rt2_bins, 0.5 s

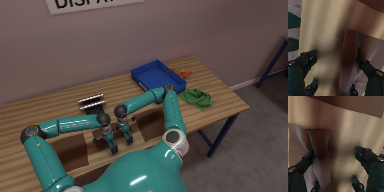R 368 -109 19, -1 0 -100, -100 -9 1, 100, tips 0 -59 145, 12 58 147, -12 58 146. L 362 -7 21, -1 0 -100, 100 9 -1, 100, tips 0 60 146, 12 -57 147, -12 -58 147. Base. Camera -181 104 977, 58 -37 -72, -53 -85 1

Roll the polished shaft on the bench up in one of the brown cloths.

0 134 129 128 128 128 128 53 128 128 128 128 128 128 128 128 128 132 128 128 128 128 128 53 128 128 128 128 128 128 128 128 128 128 128 128
